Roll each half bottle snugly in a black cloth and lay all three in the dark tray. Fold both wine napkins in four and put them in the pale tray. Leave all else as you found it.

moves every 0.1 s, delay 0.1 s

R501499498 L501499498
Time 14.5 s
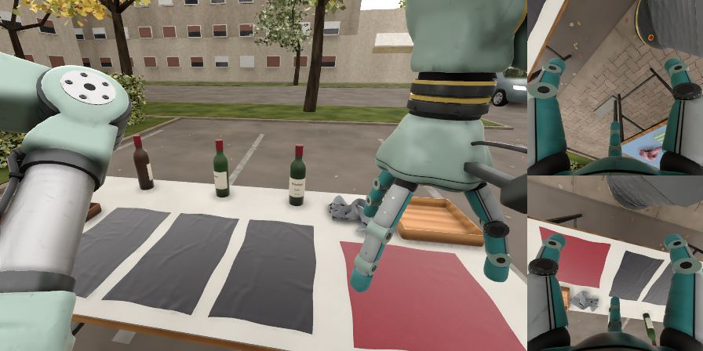C524 R542545308500600500410500543142t500418647i571541647m429541647e596508270 L392554290500600500590500457142t500582647i571459647m429459647e444511332 E525523

E490505
E466517
L500498499 E432533
E399548
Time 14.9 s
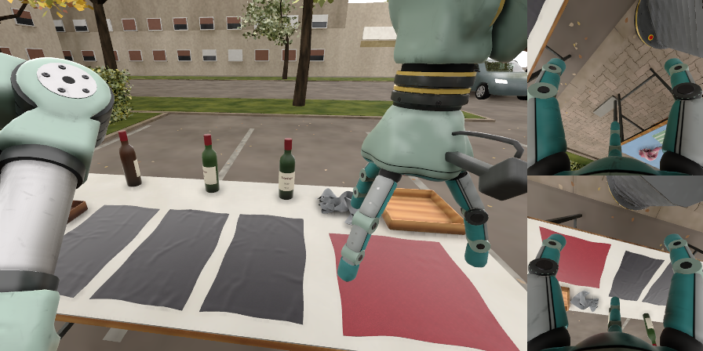C527 R532544313500600499405500532142t500418647i571541647m429541647e591507281 L385553277500600500595500468142t500582647i571459647m429459647e432510325 E518527

E379558
E375560
E390553
E419538
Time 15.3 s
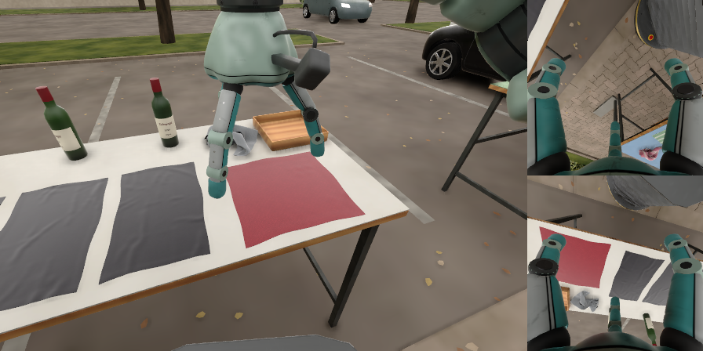C541 R487539319500600500402500482142t500418647i571541647m429541647e554502320 L376548217500600500598500518142t500582647i571459647m429459647e394505281 E489541

R501499499
hold
hold
hold
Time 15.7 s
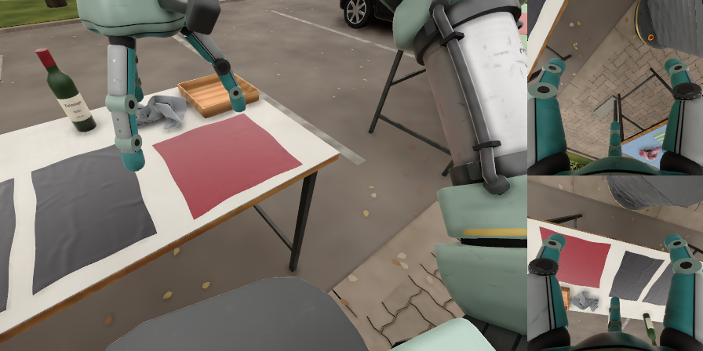C545 R474538317500600500406500466142t500418647i571541647m429541647e539500328 L380546198500600500594500534142t500582647i571459647m429459647e387504265 E480545

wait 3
E506500
E523498
E551494
E584490
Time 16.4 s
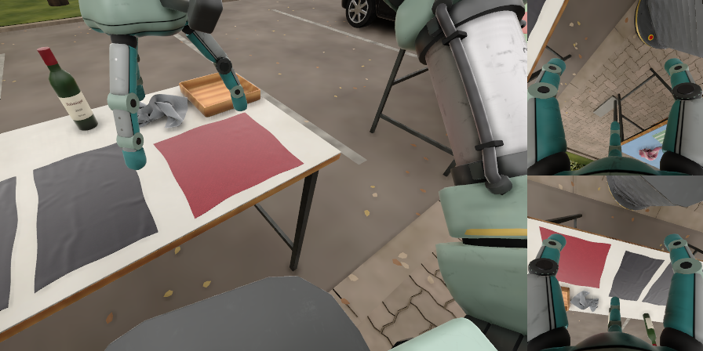C545 R478538318500600500404500471142t500418647i571541647m429541647e544500326 L378546204500600500596500529142t500582647i571459647m429459647e389504270 E483545

E614486
E637483
E653481
E659481
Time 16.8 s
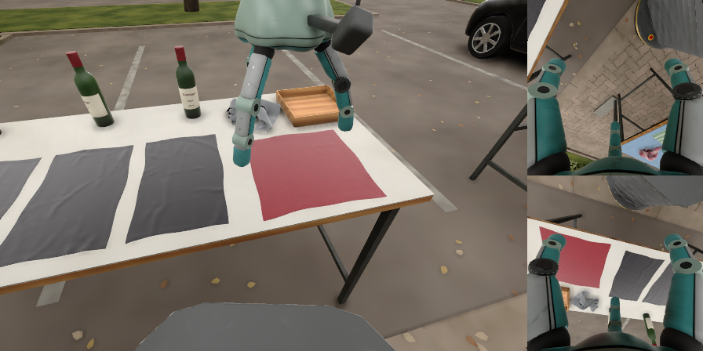C542 R521539318500600499402500519142t500418647i571541647m429541647e583501295 L379547264500600500598500481142t500582647i571459647m429459647e420505317 E511541

E655481
E641483
E618486
E588489
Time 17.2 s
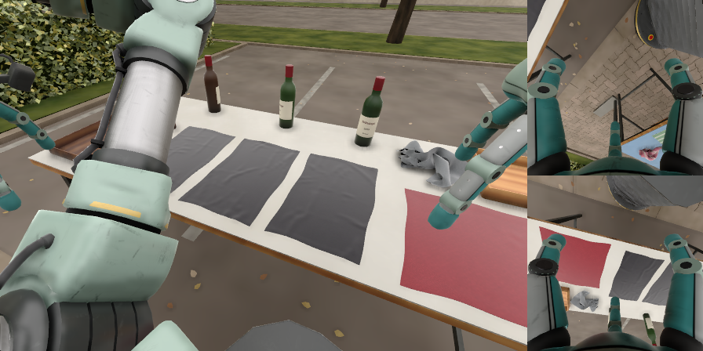C537 R570540288500600500433500575142t500418647i571541647m429541647e605503231 L424549330500600500567500425142t500582647i571459647m429459647e489507348 E548537

E553493
hold
hold
hold
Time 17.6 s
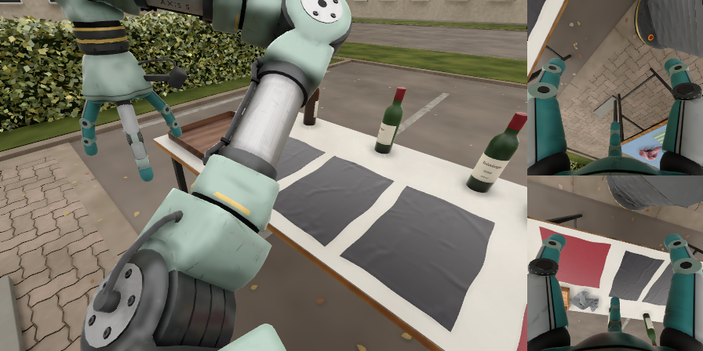C535 R581541269500600500453500588142t500418647i571541647m429541647e602504206 L450550345500600500547500412142t500582647i571459647m429459647e517507347 E562535

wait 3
E499501
E486503
E460507
E426512
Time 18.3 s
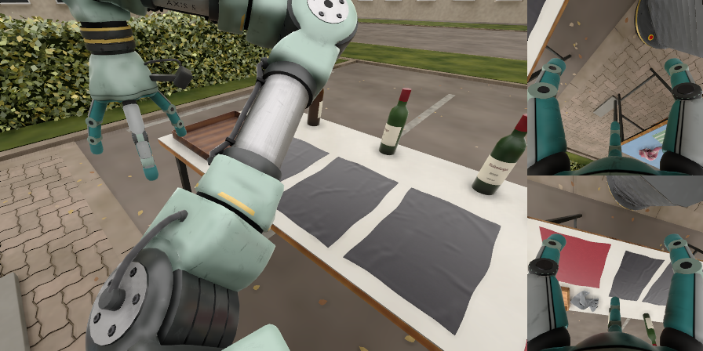C536 R580541271500600500451500587142t500418647i571541647m429541647e603504208 L448550344500600500549500413142t500582647i571459647m429459647e514507347 E560535

E394517
E370521
E357523
E358523
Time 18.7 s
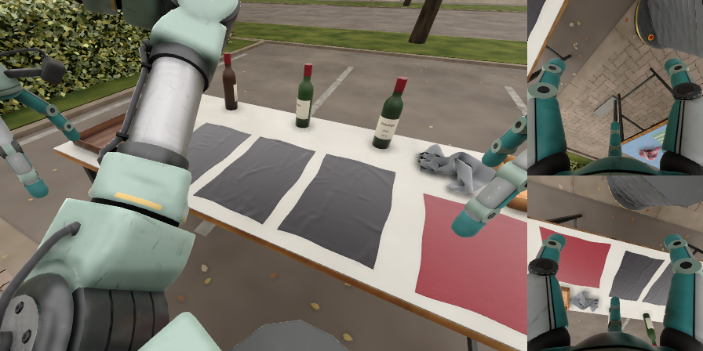C540 R555540302500600500418500557142t500418647i571541647m429541647e602502255 L404548310500600500582500443142t500582647i571459647m429459647e462506342 E535539

E372520
E399516
E435510
hold
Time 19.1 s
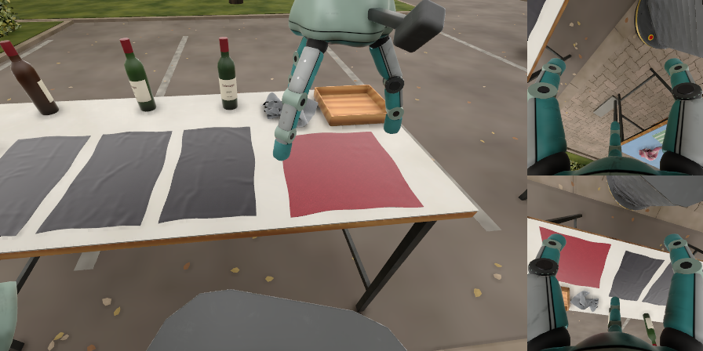C545 R511538321500600499400500508142t500418647i571541647m429541647e576500304 L377546251500600500600500492142t500582647i571459647m429459647e411504308 E504544

hold
hold
hold
hold
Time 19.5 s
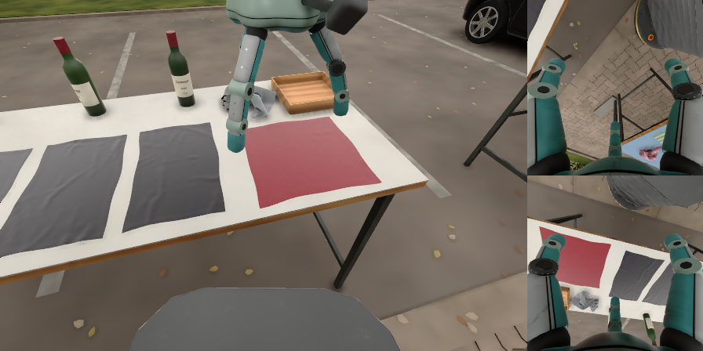C545 R504538321500600499400500501142t500418647i571541647m429541647e570500309 L376546242500600500600500499142t500582647i571459647m429459647e406504302 E500545

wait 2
B503504503
B510512511
L499500500 B519523522
B526534531
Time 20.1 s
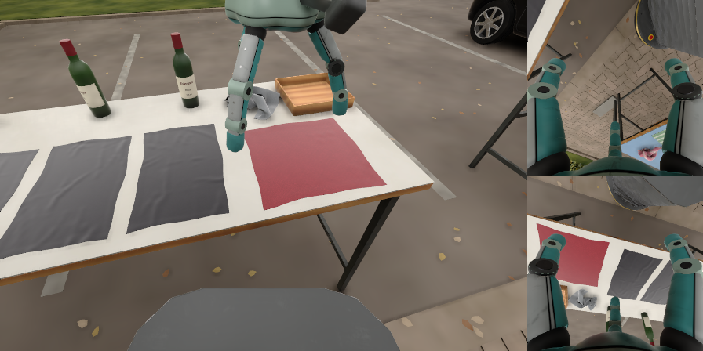C545 R504537322499600500400499501142t500418647i571541647m429541647e568501311 L375546242499600500600501499142t500582647i571459647m429459647e403504304 E500545

B532543538
B536548542
B538549544
B536547543
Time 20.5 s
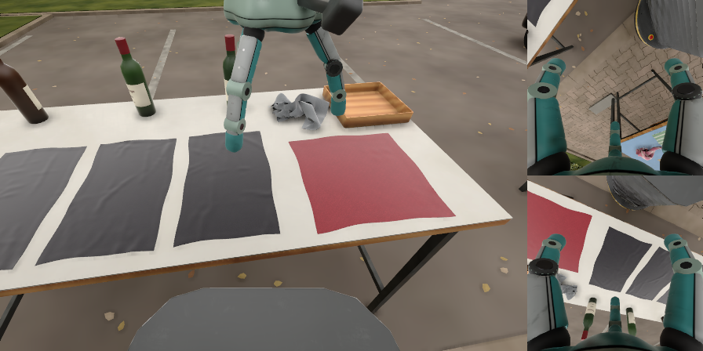C545 R504538321500600499400500501142t500418647i571541647m429541647e570500309 L376547242500600500600500499142t500582647i571459647m429459647e406504301 E500545

B532543540
B527537533
B521527525
B513516515
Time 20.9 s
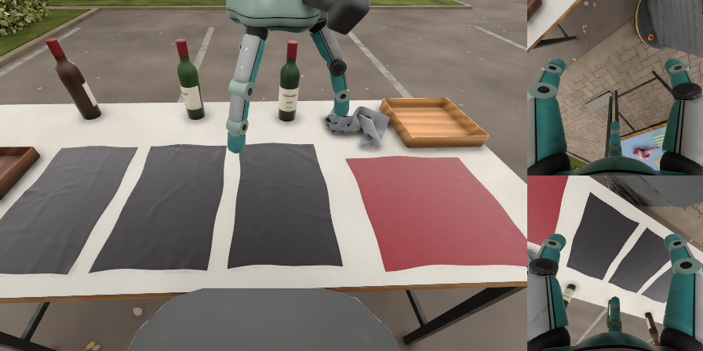C545 R505538321501600499400501501142t500418647i571541647m429541647e572500308 L376547241501600500600499499142t500582647i571459647m429459647e407503300 E500545

hold
hold
hold
hold
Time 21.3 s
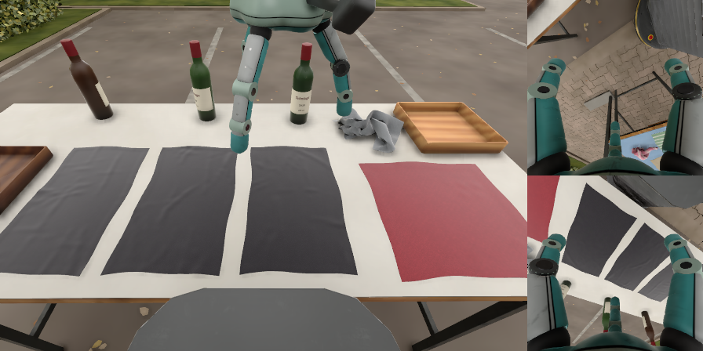C545 R505537321500600500400500501142t500418647i571541647m429541647e570500309 L376546241500600500600500499142t500582647i571459647m429459647e405503302 E500545

hold
hold
hold
hold
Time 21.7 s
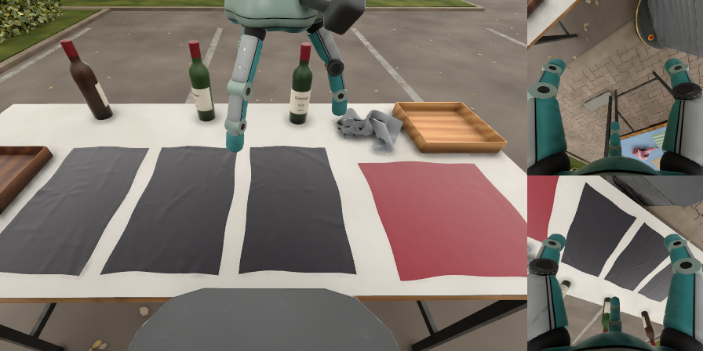C545 R504538321500600499400500501142t500418647i571541647m429541647e571500309 L376547242500600500600500499142t500582647i571459647m429459647e406504301 E500545

hold
hold
hold
hold
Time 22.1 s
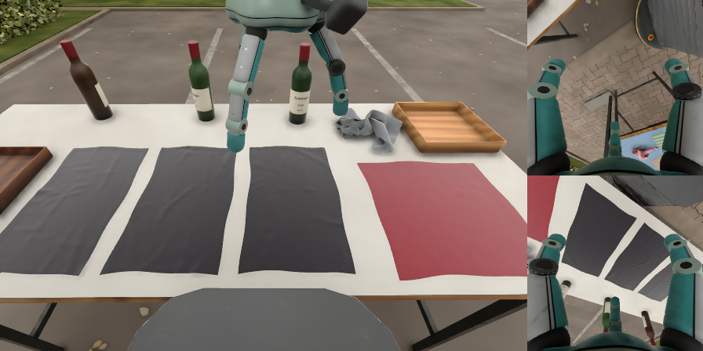C545 R504538321500600500400500501142t500418647i571541647m429541647e570500309 L376546242500600500600500499142t500582647i571459647m429459647e405504302 E500545

R501498499 L501497499
R502492498e500494501 L502492499e501495502
R502484498e500486501 L502483498e501486502
R501475499e499477500 L501475498e501478502
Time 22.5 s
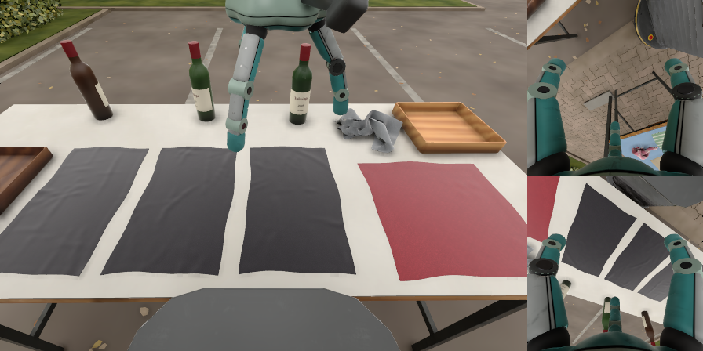C545 R505537321500600499400500501142t500418647i571541647m429541647e570500309 L376546242500600500600500499142t500582647i571459647m429459647e406504301 E500545

R501470499e498473499 L501470498e503474501
R501469499e498472498 L501469499e503474501
R501472499e499475499 L501472499e503476502
R501475499e499477500 L501475499e502478502
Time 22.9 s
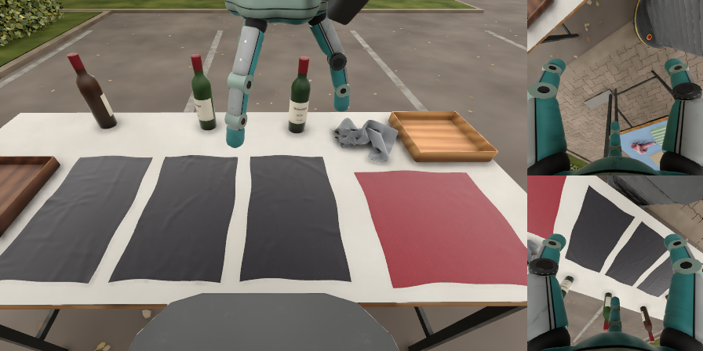C545 R505536321500600499400500501142t500418647i571541647m429541647e570499308 L376544242500600500600500499142t500582647i571459647m429459647e406503301 E500545

R501477499e499478501 L501477499e501479502
R501481498e500481503 L501481499e499482504
R501488498e501488504 L501488499e498489504
hold
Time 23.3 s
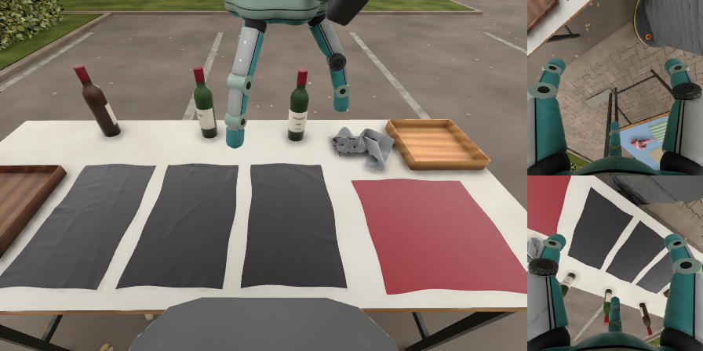C545 R504537321500600500400500501142t500418647i571541647m429541647e570500309 L376546242500600500600500499142t500582647i571459647m429459647e406504301 E500545

hold
hold
hold
hold
hold
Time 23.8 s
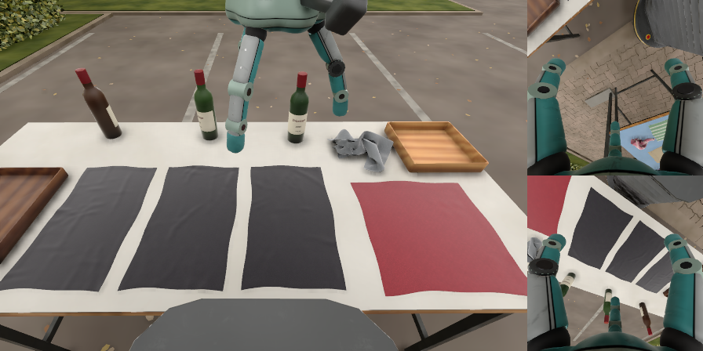C545 R504538321500600499400500501142t500418647i571541647m429541647e570500309 L376546242500600500600500499142t500582647i571459647m429459647e405504302 E500545

R501499499
R501500500500498501500
R499502501500495502500
R498503502500492503500
R497504503500489503500e501503502
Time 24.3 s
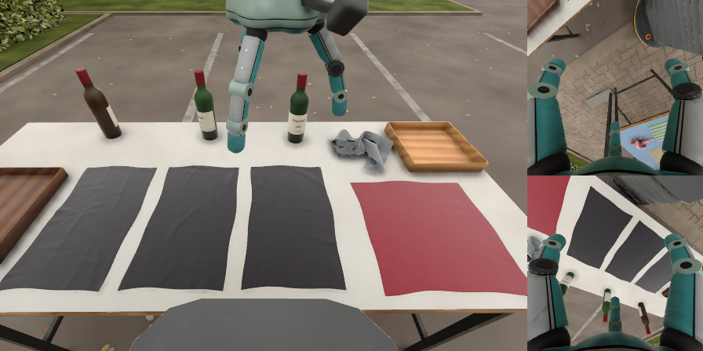C545 R504538322499600499400499497142t500418647i571541647m429541647e571502310 L376546242500600500600500499142t500582647i571459647m429459647e406504302 E500545

R496505504501486504500e502504502
R494507505501483505500e502505503
R492509505501480507500e503509505
R490510506501477508500e504510506
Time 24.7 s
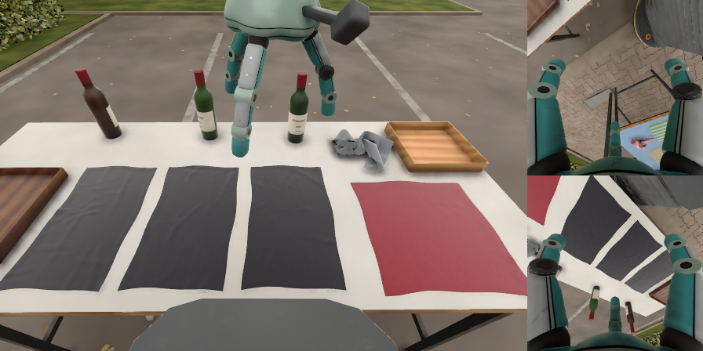C545 R502541324494600499402494479142t500418647i571541647m429541647e572503311 L376546242500600500600500499142t500582647i571459647m429459647e406504302 E500545

R488511507502475510500e504511506
R487512507503473511500e505512506
R485513506504471512500e505514507
R484513506505469514500e506515507
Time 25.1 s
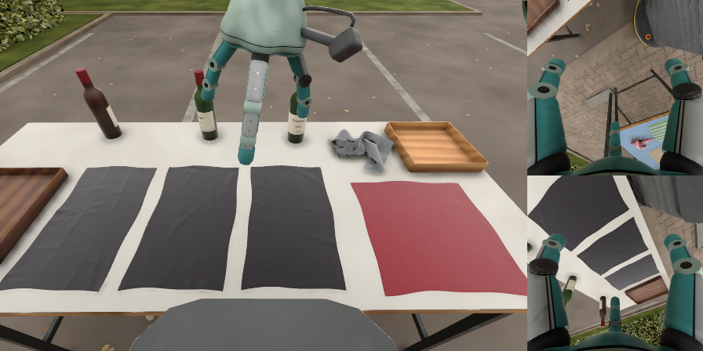C545 R496546327482598498416483449142t500418647i571541647m429541647e574507313 L376546242500600500600500499142t500582647i571459647m429459647e405504301 E500545

R482512506506468515500e506517508
R480512506507467517500e507518508
R478511505509466519500e507519508
R477510505511466521500e508520507
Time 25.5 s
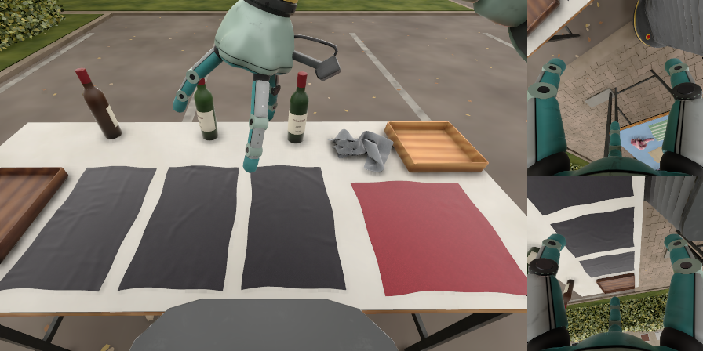C545 R489551329465593494448475418142t500418647i571541647m429541647e576513315 L376546242500600500600500499142t500582647i571459647m429459647e405504302 E500545

R476509505514467523500e508521507
R476507505516468524500e509522507
R476505505518469526500e509523507
R477502507520471527500e508524507
